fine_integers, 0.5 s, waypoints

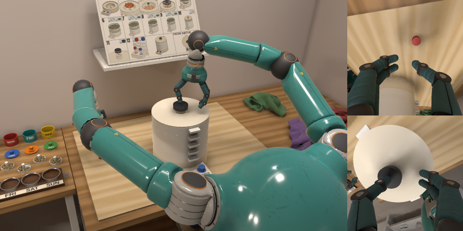R 510 15 277, 5 5 -100, -51 -86 -7, 60, tips 0 -39 145, 12 38 147, -12 37 146. L 619 329 105, -10 -22 -97, 98 -17 -6, 28, tips 0 23 145, 12 -22 146, -12 -22 147. Base. Camera -452 499 874, 78 -34 -52, -39 -92 1
51032,1530,27693,-29677,8180,-487,5963,0,-3917,14542,1152,3780,14655,-1151,3731,14631,61896,32911,10489,22992,19587,-3359,2815,0,2311,14529,1152,-2220,14643,-1151,-2207,14681,0,0,0

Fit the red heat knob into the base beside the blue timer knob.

51038,1622,27333,-29812,8140,-395,6177,0,-4008,14581,1151,3762,14662,-1151,3767,14634,65079,35115,5472,17419,24062,-2882,2889,0,2300,14530,1151,-2225,14667,-1152,-2149,14685,10,-1,0
